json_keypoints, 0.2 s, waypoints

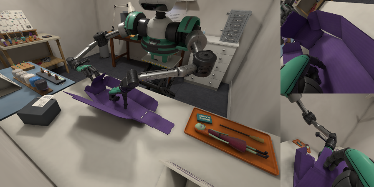R 513 -172 860, -2 72 -69, -1 69 72, 53, tips 15 13 124, 24 80 125, 6 81 125, -10 40 66, -21 39 60. L 539 50 796, 12 1 -99, 7 100 2, 58, tips 17 1 125, 14 -100 124, 6 -44 74, -10 -40 66, -22 -39 59. Base. Camera 917 464 1272, -66 -47 -59, -60 80 3
{"right": {"points": [515.6, -258.9, 942.4, 513.1, -197.1, 833.4, 512.3, -147.0, 886.0], "thumb": [15.1, 13.2, 124.3], "index": [23.9, 80.4, 125.1], "middle": [5.8, 81.1, 124.9], "ring": [-9.9, 40.2, 66.0], "little": [-21.4, 39.2, 59.9]}, "left": {"points": [524.8, 48.9, 914.8, 541.6, 89.0, 796.3, 535.9, 11.1, 794.9], "thumb": [16.7, 1.0, 124.5], "index": [14.4, -100.4, 123.9], "middle": [6.2, -43.9, 74.1], "ring": [-9.9, -39.9, 66.2], "little": [-21.6, -39.2, 59.2]}, "base": [0.0, 0.0, 0.000]}

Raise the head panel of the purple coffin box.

{"right": {"points": [516.4, -203.3, 959.3, 513.9, -161.3, 841.2, 513.0, -103.0, 884.2], "thumb": [15.5, 13.4, 124.0], "index": [23.7, 81.4, 125.1], "middle": [6.3, 80.2, 125.5], "ring": [-10.0, 40.2, 65.2], "little": [-20.9, 38.5, 59.5]}, "left": {"points": [525.5, 55.4, 899.3, 541.2, 85.5, 780.1, 536.1, 24.1, 779.8], "thumb": [15.9, -5.4, 125.5], "index": [15.1, -83.8, 126.1], "middle": [6.2, -43.9, 73.3], "ring": [-9.9, -40.0, 66.3], "little": [-20.6, -39.4, 58.2]}, "base": [0.0, 0.2, 0.000]}
